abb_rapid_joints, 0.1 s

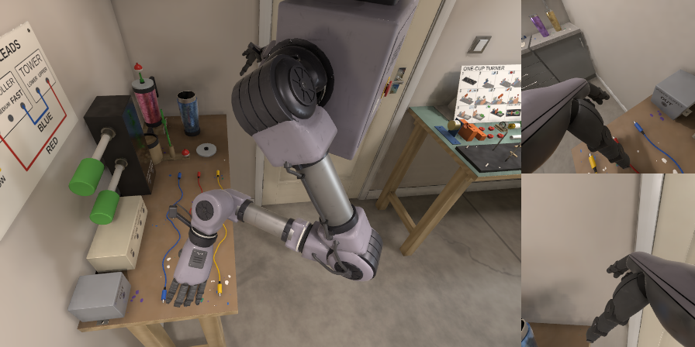R joints -5 26 122 -18 -66 90, 508 -433 339, 68 6 -73, 37 -89 27, 96, tips 15 -12 123, 26 105 124, 5 106 125, -16 106 122, -40 102 103. L joints -40 -3 130 -37 -86 123, 195 374 145, 39 3 -92, 42 -90 14, 96, tips 15 12 123, 26 -105 124, 5 -106 125, -16 -106 122, -40 -102 103. Torso joints 790. Base. Camera -118 553 813, 34 -63 -70, -87 -49 3
T_ROB_R: MoveAbsJ [-4.5,25.6,121.7,-18.1,-66.1,90.3], vmax, fine, tool0;
T_ROB_R: g_MoveTo 96.0;
T_ROB_R: Set_thumb [15.0,-12.0,123.1];
T_ROB_R: Set_index [25.9,105.4,124.4];
T_ROB_R: Set_middle [5.0,106.3,125.3];
T_ROB_R: Set_ring [-16.1,106.2,121.7];
T_ROB_R: Set_little [-39.7,102.0,103.2];
T_ROB_L: MoveAbsJ [-39.5,-2.6,129.7,-36.5,-85.9,123.1], vmax, fine, tool0;
T_ROB_L: g_MoveTo 96.0;
T_ROB_L: Set_thumb [15.0,12.0,123.1];
T_ROB_L: Set_index [25.9,-105.4,124.4];
T_ROB_L: Set_middle [5.0,-106.2,125.3];
T_ROB_L: Set_ring [-16.1,-106.3,121.7];
T_ROB_L: Set_little [-39.7,-102.0,103.2];
Set_torso [790.2];
Set_base [0.0,0.0,0.0];

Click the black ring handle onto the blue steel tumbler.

T_ROB_R: MoveAbsJ [-4.6,25.7,121.8,-17.9,-66.1,90.4], vmax, fine, tool0;
T_ROB_L: MoveAbsJ [-39.4,-2.6,129.6,-36.6,-86.0,123.0], vmax, fine, tool0;
Set_base [15.1,-7.1,6.1];
